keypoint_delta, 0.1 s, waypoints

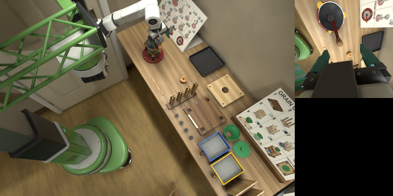R 40 939 746, 20 97 11, 86 -23 47, 94. Base. Camera 1203, -4 93 37, 100 4 0

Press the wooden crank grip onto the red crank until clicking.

R510481507481494488483514491 B500500501
